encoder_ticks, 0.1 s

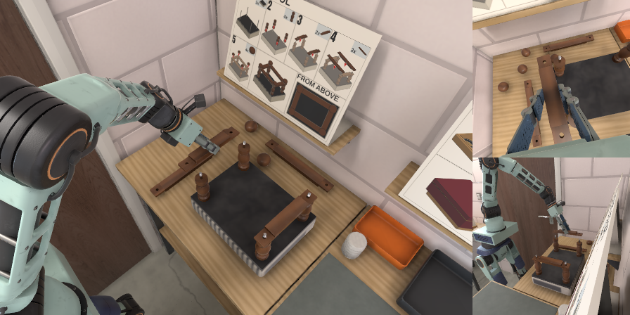R joints 24 27 53 118 -72 35 -103, 556 138 230, 51 -3 -86, 2 -100 4, 35. Torso joints 416. Base. Camera 215 -357 924, 42 46 -79, 73 -68 -1
2316,2359,2653,3395,1230,2449,882,35,416,0,0,2048

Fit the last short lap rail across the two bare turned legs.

2368,2356,2670,3387,1248,2455,824,0,416,0,0,2048
